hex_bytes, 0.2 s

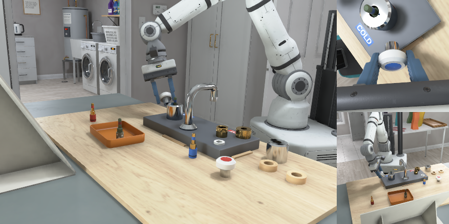R -2 228 1038, 25 93 -27, -97 23 -9, 41. Camera 1117, 1 26 97, 100 -3 0

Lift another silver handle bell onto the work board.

7B784A7DE8206DF960B88
